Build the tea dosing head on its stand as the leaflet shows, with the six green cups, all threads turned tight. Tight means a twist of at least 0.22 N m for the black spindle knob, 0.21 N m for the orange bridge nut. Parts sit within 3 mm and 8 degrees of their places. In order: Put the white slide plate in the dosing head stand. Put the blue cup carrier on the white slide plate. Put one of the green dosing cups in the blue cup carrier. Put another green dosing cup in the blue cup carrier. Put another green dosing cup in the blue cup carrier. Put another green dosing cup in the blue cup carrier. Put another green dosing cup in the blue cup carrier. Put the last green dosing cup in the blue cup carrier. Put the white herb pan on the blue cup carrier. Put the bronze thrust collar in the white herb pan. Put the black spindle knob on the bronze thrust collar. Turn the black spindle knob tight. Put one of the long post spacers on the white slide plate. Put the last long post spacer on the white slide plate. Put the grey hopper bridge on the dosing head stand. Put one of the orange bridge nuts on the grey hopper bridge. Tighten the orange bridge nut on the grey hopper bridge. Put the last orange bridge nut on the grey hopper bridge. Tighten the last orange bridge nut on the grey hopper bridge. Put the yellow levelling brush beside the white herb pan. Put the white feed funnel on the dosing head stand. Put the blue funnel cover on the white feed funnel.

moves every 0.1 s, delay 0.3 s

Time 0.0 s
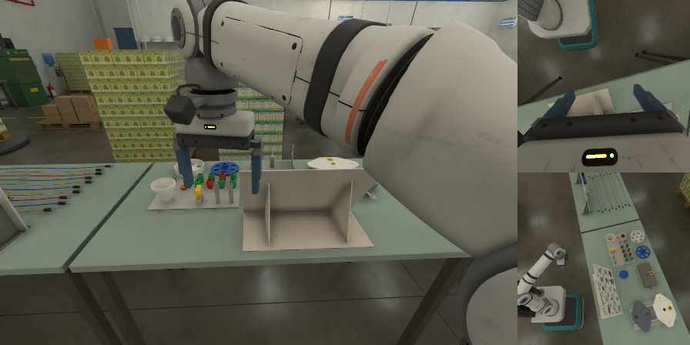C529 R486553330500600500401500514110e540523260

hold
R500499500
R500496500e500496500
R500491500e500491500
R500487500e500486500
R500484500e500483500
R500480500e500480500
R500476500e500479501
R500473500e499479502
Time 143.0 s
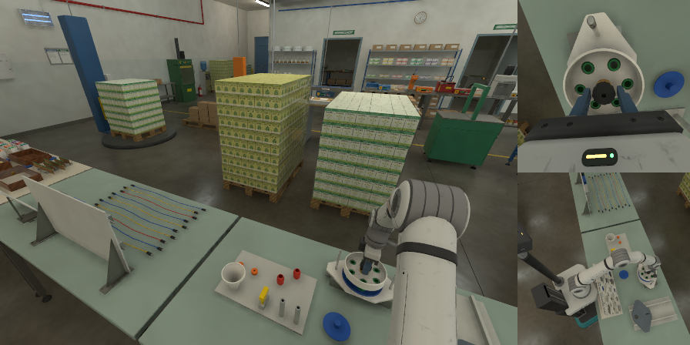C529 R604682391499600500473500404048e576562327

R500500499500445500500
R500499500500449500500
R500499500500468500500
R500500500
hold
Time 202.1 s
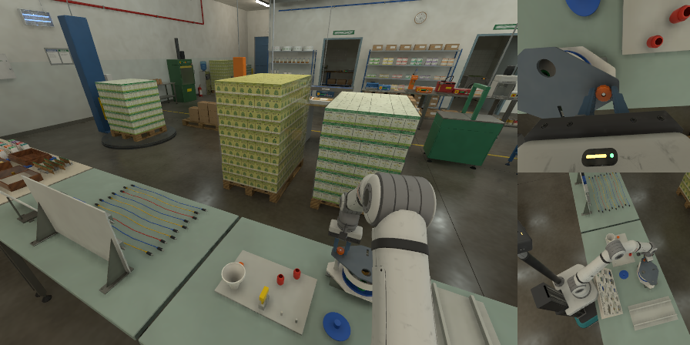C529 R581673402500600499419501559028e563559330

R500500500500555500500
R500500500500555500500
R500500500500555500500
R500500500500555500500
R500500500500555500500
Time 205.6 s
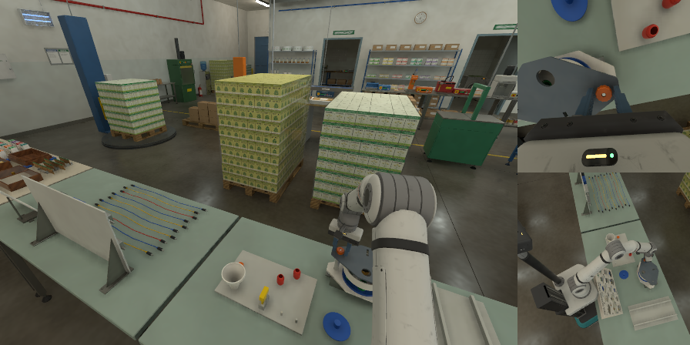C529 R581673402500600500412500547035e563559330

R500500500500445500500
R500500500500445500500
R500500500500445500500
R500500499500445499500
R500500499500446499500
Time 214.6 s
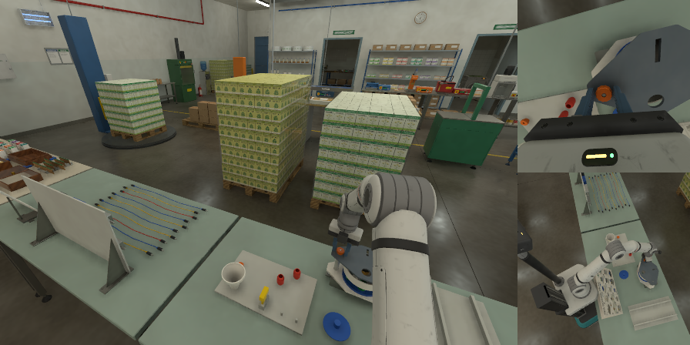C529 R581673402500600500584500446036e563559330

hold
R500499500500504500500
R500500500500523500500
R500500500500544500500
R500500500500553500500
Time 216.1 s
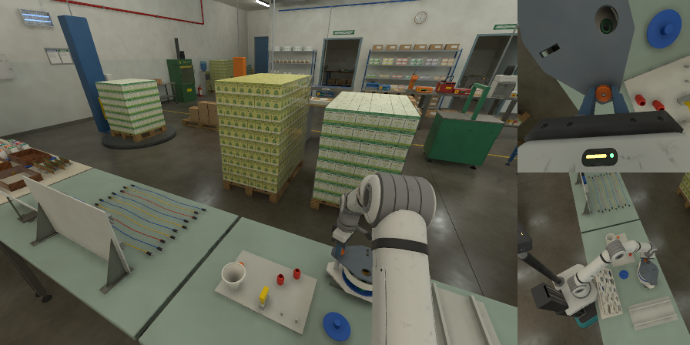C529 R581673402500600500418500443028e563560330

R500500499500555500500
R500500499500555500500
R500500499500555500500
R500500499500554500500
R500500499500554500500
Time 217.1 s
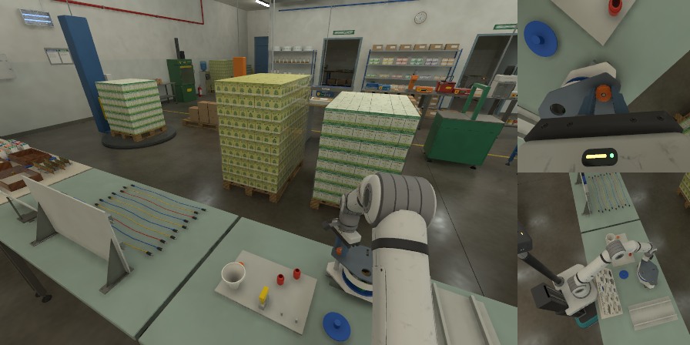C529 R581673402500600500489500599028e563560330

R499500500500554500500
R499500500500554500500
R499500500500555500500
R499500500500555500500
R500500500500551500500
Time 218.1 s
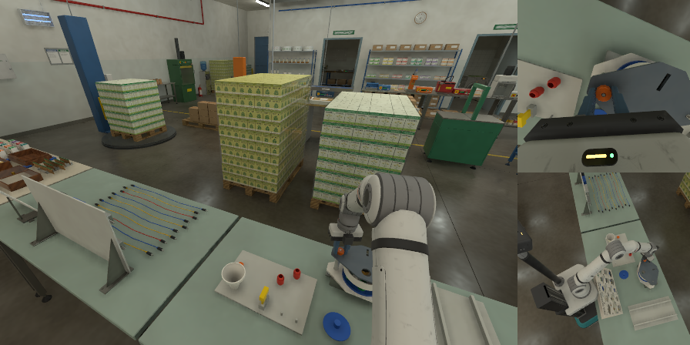C529 R581673402500600500600500497028e563560330

R500500500500500500510
R500500500500500500507
hold
hold
R500499500500496500500
R500499500500477500500
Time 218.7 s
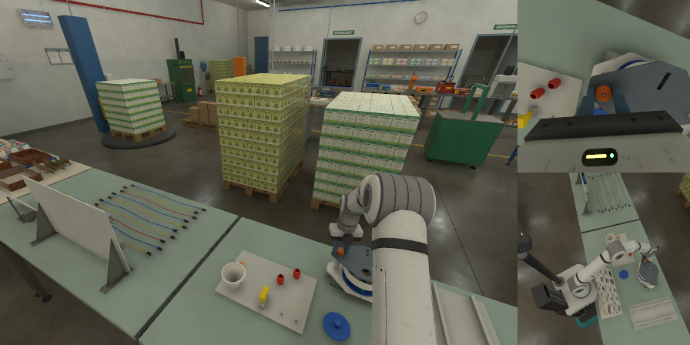C529 R581674402500600500600500496035e563560330

R500500500500457500500
R500500500500449501500
R500500500500447501500
R500500500500446500500
R500500499500446500500
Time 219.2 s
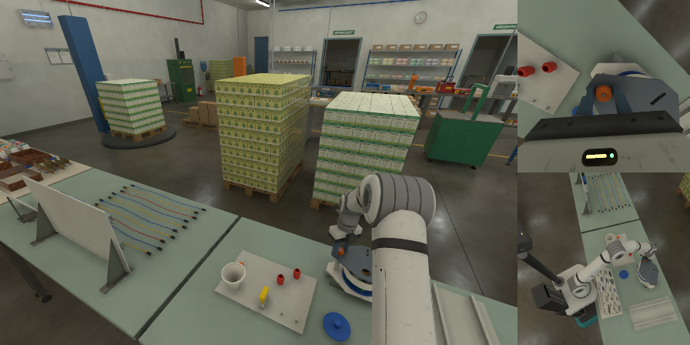C529 R581673402500600500592500538035e563560330

R500500499500447500500
R500499500500447500500
R500499500500446500500
R500500500500446500500
R500500500500446500500
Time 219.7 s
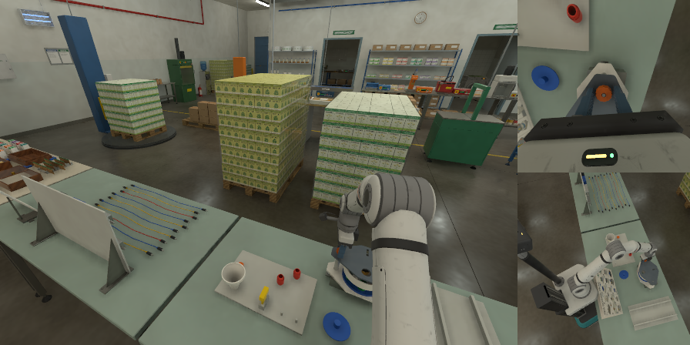C529 R581674402500600500518500598035e563560330

R500500500500447500500
R500500500500447500500
R500500499500446500500
R500499499500446500500
R500499500500447500500
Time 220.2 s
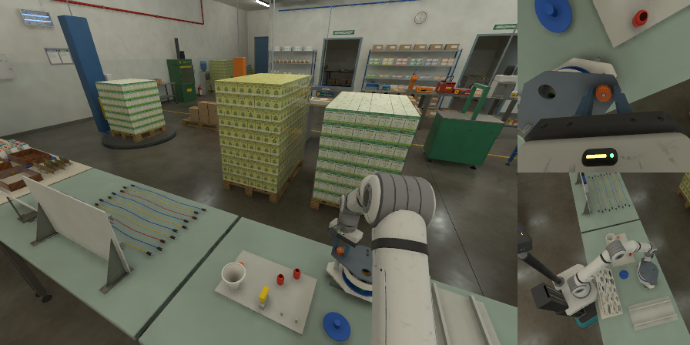C529 R581674402500600500420500560035e563560330

R500500500500447500500
R500500500500446500500
R500500500500446500500
R500499500500446500500
R500500500500447500500
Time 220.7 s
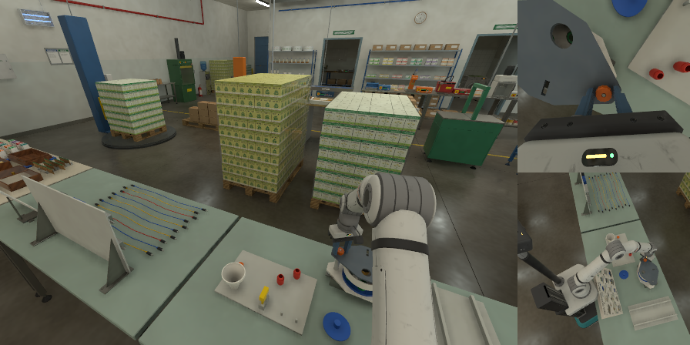C529 R581674402500600500404500474035e563560330

R500500500500447499500
R500500500500446499500
R499499500500446500500
R500499500500447500500
R500500499500450500500
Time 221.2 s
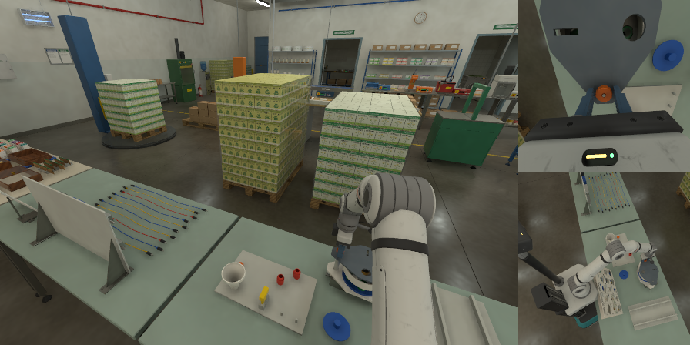C529 R581674402501600500481500402035e563560330

R500500499500468500500
hold
hold
R500500500500500500465
hold
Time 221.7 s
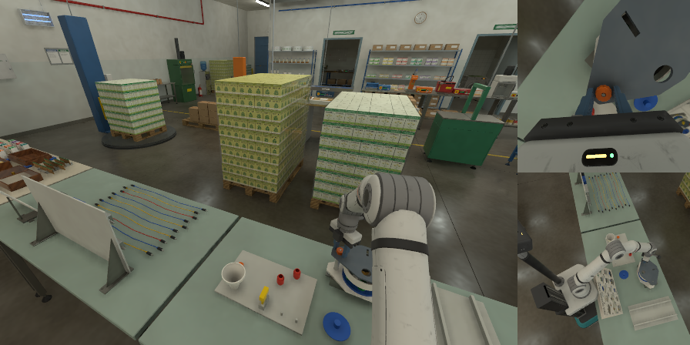C529 R581673402500600500547500412035e563559330

hold
hold
hold
hold
R500499500500504500500
R500499500500523500500
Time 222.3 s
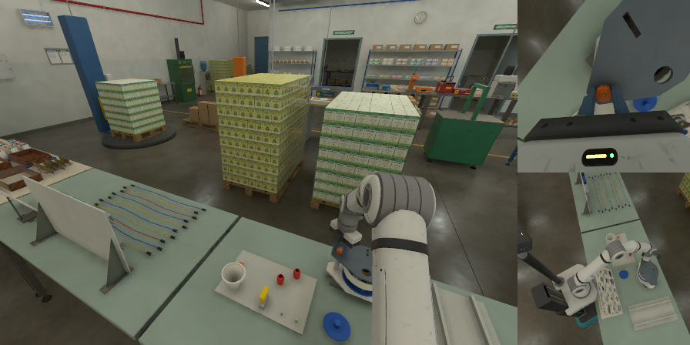C529 R581674402500600500547500412029e563560330

R500499500500544500500
R500499500500553500500
R500500500500555500500
R500500500501555500500
R500500500501555500500
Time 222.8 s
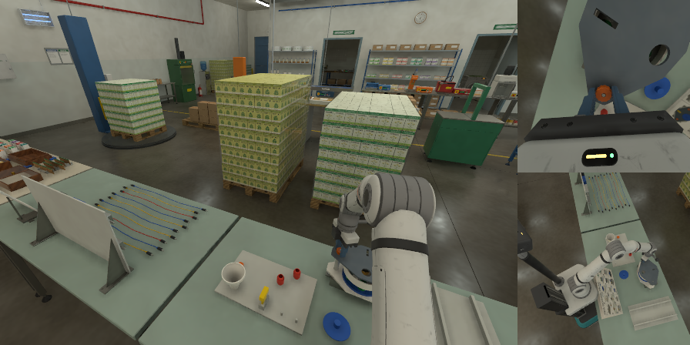C529 R581674402500600500495500400029e563560330

R500500500500555500500
R500500500500555500500
R500500500500555500500
R500500500500555500500
R500500500500555500500
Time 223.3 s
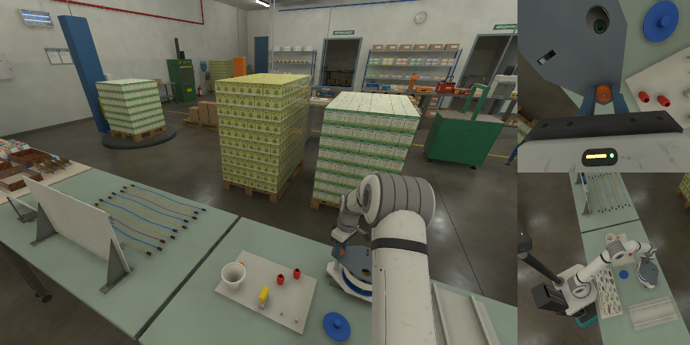C529 R581674402500600500412500453029e563560330

R500500500500555500500
R500500500500556499500
R500500500500553499500
R500500499500533500500
R499500499500513500500
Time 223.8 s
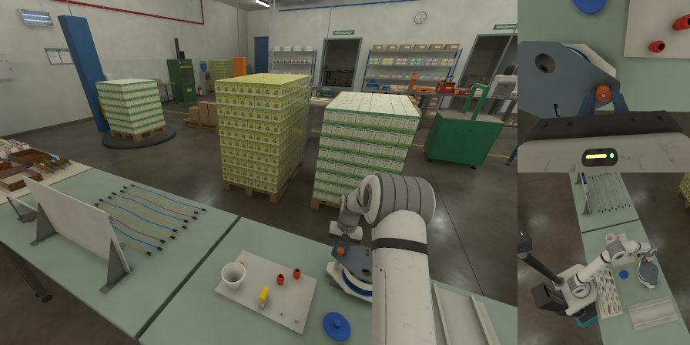C529 R581674402500600500414501551029e563560330

R499500500500504500500
hold
R500500500
hold
R500500500500501500510
R500500500500501500507
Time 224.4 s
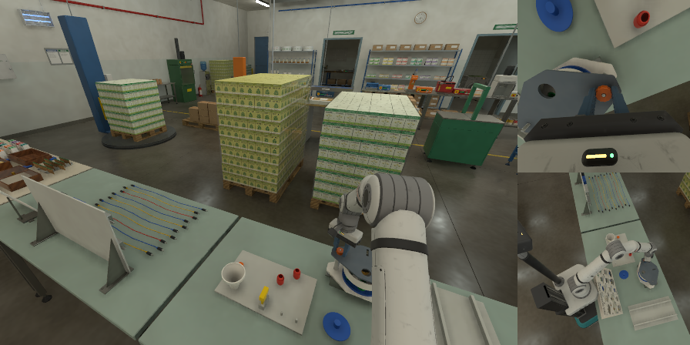C529 R581674402501600500432501573028e563560330

hold
hold
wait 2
R500492499
R498484500
R490473501
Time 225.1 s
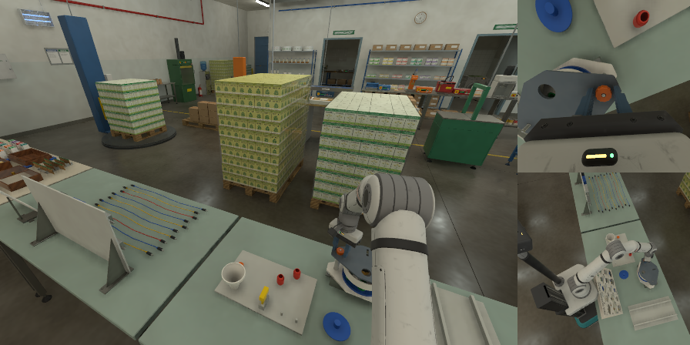C529 R581674402501600499433501574035e563560330

R480468502500499500505
R470478502500495500500
R463494503500490500500
R458507504500487500500
R455514505500485500500
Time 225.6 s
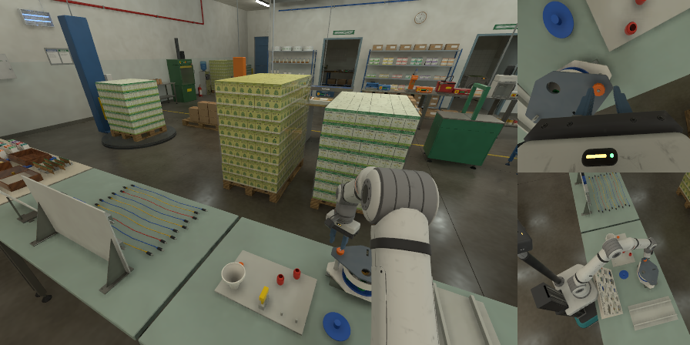C529 R573662403501600500430501572039e558554326

R453519505500485501500
R452521505500486501500
R451522505500487500500
R450522505500487500500
R450522505500487500500
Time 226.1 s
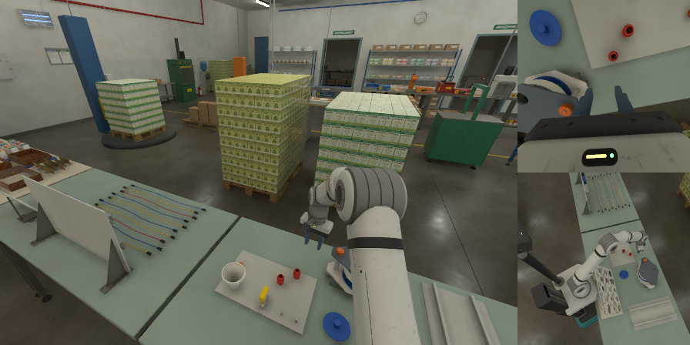C529 R549670405500600500414500551040e547557330

R451521505500488501500
R451522504500487501500
R450522505501487500500
R450522505501487500500
R451521505500487501500
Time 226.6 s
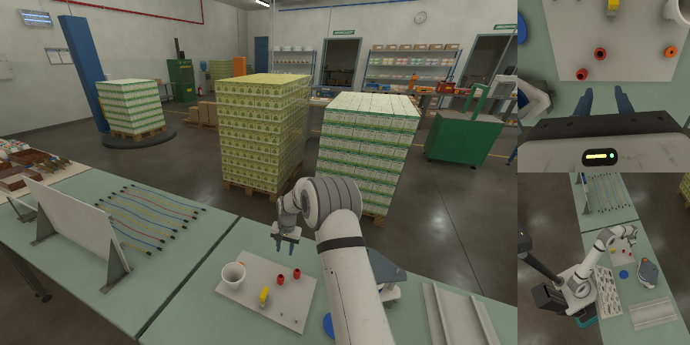C529 R522681407500600499404501529040e532566336

R451521505500487501500
R451521505500488500500
R453520504500488500500
R458518504501489501500
R470514503501492501500
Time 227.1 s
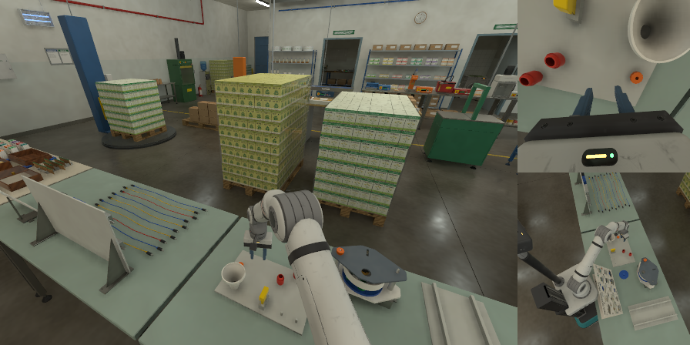C529 R495693410501600499400501505040e517579340

R481508502500495500500
R492503501
R497501500
hold
hold
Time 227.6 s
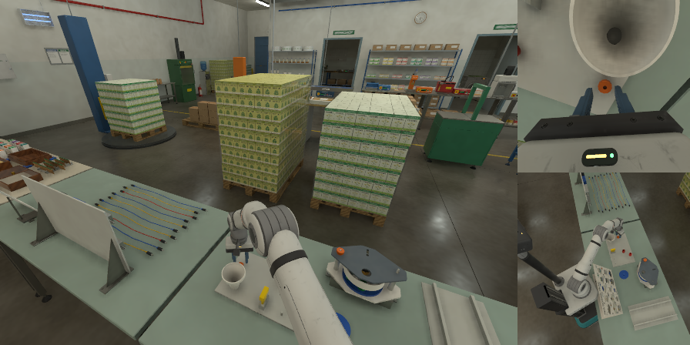C529 R481700411501600500400501492040e509588341

hold
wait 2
R501504500
R501508500
R501512499
R500513499
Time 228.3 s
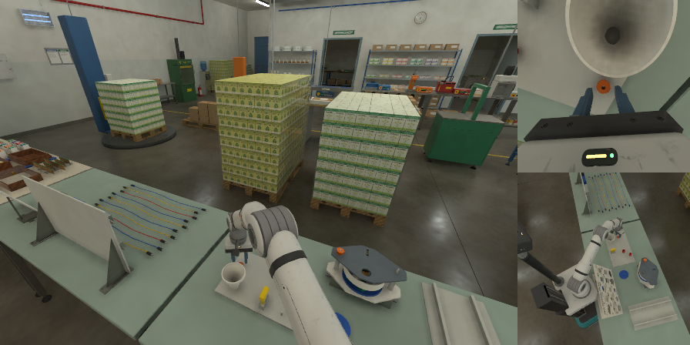C529 R481700411501600500400501492040e509588341

R500511500
R500508500
hold
hold
R500499500500500500460
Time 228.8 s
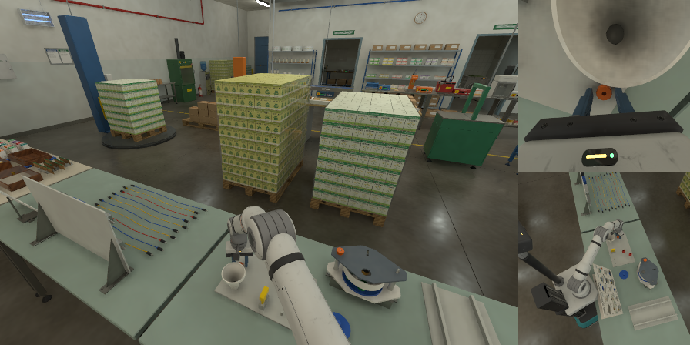C529 R481706411501600500400501492040e509592343

hold
hold
hold
hold
hold
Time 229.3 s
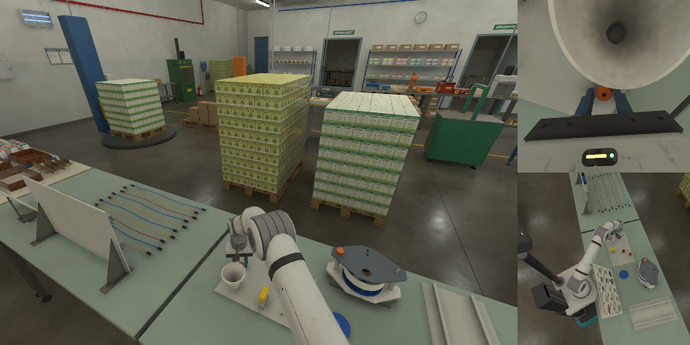C529 R481707411501600500400501492029e509592343

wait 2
R500493500
R502485499
R509473498
R519465495
R528466494500497500500
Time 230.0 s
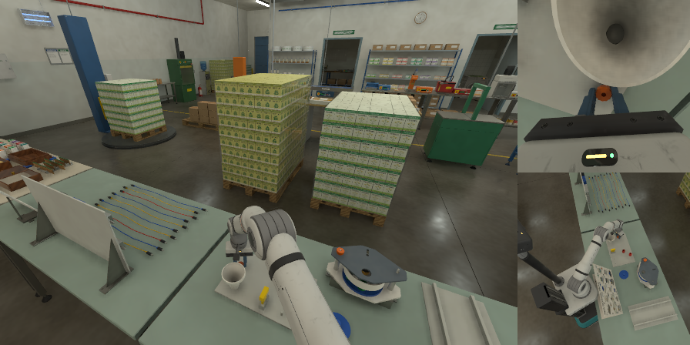C529 R481704411501600500400501492028e509590342

R534473492500493500500
R535481492499488499500
R535485492499484499500
R541486491500483500500
R549485489500484500500
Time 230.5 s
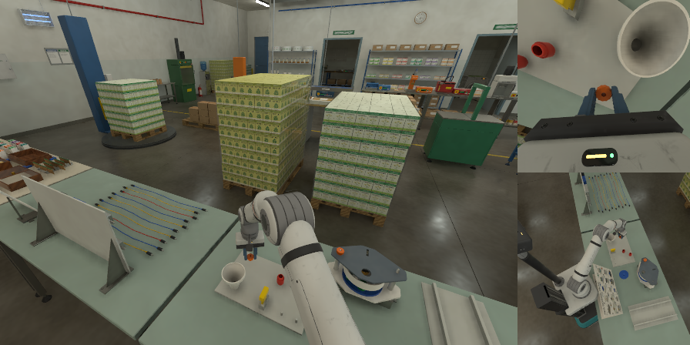C529 R494689408500600500401500485028e516576338

R552485488500485500500
R552486489500486499500
R551486489500486499500
R552485488499485499500
R552485488499485500500
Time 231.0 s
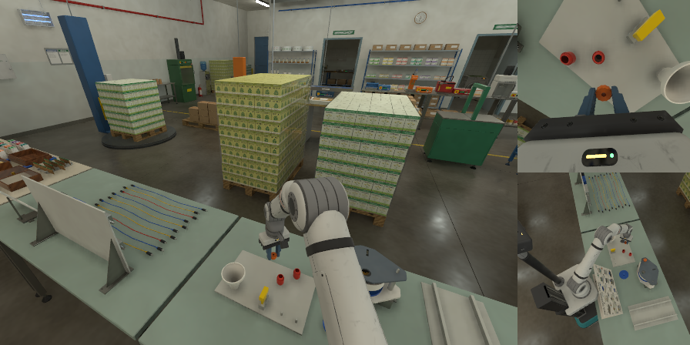C529 R519682403500600500410500456028e529564334

R551486488500485500500
R551486489500485499500
R552485489500486499500
R552485488500486500500
R552485488500485500500
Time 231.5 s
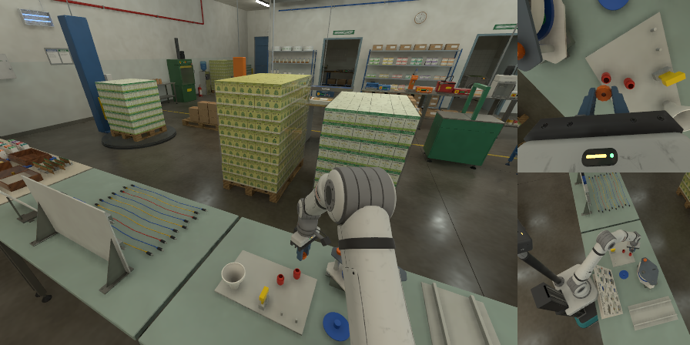C529 R549673396501600500428501431028e547554327

R552485488500485499500
R551486489499485499500
R551486489499485499500
R552486489500486500500
R552485488500486500500
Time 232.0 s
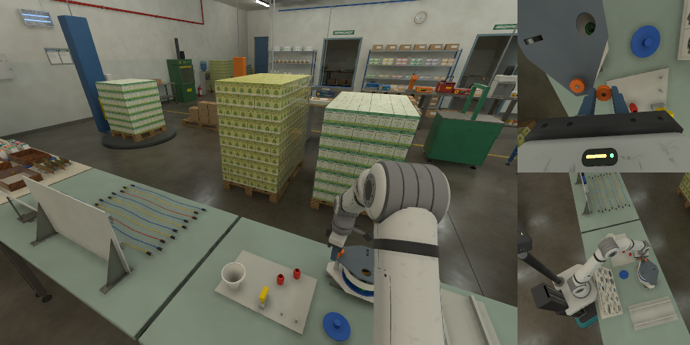C529 R575666391501600501447501415028e558549321

R551485489500485499500
R548487490500484499500
R544489490500483500500
R538494491500484500500
R534499493500486499500
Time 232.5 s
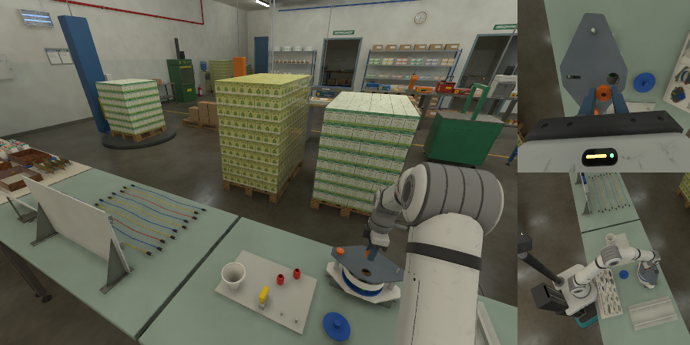C529 R605658385501600501476501403028e573548315

R533511493500492499500
R531521493
R521522495500500500500
R508517498
R500509499
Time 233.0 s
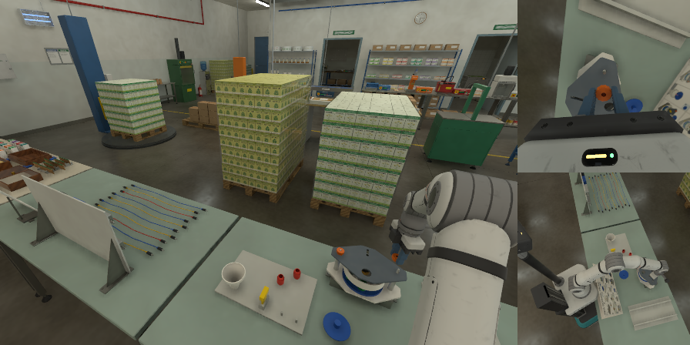C529 R624661381500600500496500400028e583552315

R499503500
R500500500
hold
hold
hold
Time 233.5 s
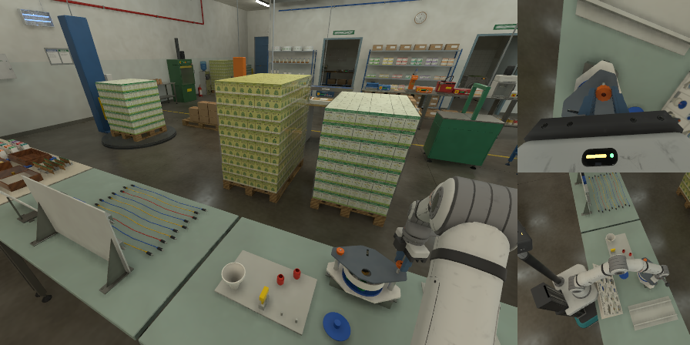C529 R626666380501600500496500400028e585555316

hold
R500504500
R500508500
R500509500
R500508499
R500508499
R500508500
R500507500
